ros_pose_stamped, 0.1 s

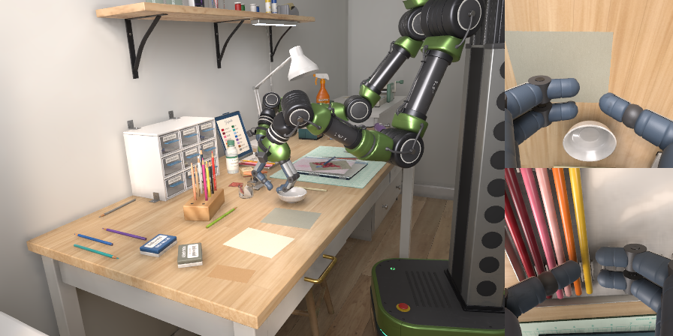R 662 -86 751, -2 1 -100, -35 -94 0, 13, tips 0 -15 130, 12 14 130, -12 14 131. L 553 440 817, 0 0 -100, 94 -34 0, 17, tips 0 18 129, 12 -16 131, -12 -16 131. Base. Camera 402 1458 1188, 19 -94 -28, -98 -18 -6
right_pose: {position: {x: 0.6618, y: -0.0858, z: 0.7510}, orientation: {x: -0.984, y: 0.176, z: 0.013, w: 0.003}}
right_gripper: {position: 0.0127}
right_thumb: {thumb_x: 0.0000, thumb_y: -0.0155, thumb_z: 0.1296}
right_index: {index_x: 0.0115, index_y: 0.0142, index_z: 0.1304}
right_middle: {middle_x: -0.0115, middle_y: 0.0144, middle_z: 0.1311}
left_pose: {position: {x: 0.5526, y: 0.4402, z: 0.8172}, orientation: {x: -0.819, y: -0.573, z: 0.000, w: 0.000}}
left_gripper: {position: 0.0168}
left_thumb: {thumb_x: 0.0000, thumb_y: 0.0175, thumb_z: 0.1294}
left_index: {index_x: 0.0115, index_y: -0.0163, index_z: 0.1310}
left_middle: {middle_x: -0.0115, middle_y: -0.0164, middle_z: 0.1308}
base: {forward: 0.0000, left: 0.0000, turn_left: 0.000}

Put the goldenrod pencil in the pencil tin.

right_pose: {position: {x: 0.6452, y: -0.0493, z: 0.7725}, orientation: {x: -0.985, y: 0.173, z: 0.013, w: 0.003}}
right_gripper: {position: 0.0177}
right_thumb: {thumb_x: 0.0000, thumb_y: -0.0185, thumb_z: 0.1301}
right_index: {index_x: 0.0115, index_y: 0.0170, index_z: 0.1304}
right_middle: {middle_x: -0.0115, middle_y: 0.0163, middle_z: 0.1311}
left_pose: {position: {x: 0.5525, y: 0.4404, z: 0.8171}, orientation: {x: -0.819, y: -0.573, z: 0.000, w: 0.000}}
left_gripper: {position: 0.0164}
left_thumb: {thumb_x: 0.0000, thumb_y: 0.0173, thumb_z: 0.1302}
left_index: {index_x: 0.0115, index_y: -0.0164, index_z: 0.1309}
left_middle: {middle_x: -0.0115, middle_y: -0.0163, middle_z: 0.1308}
base: {forward: 0.0003, left: 0.0001, turn_left: 0.000}
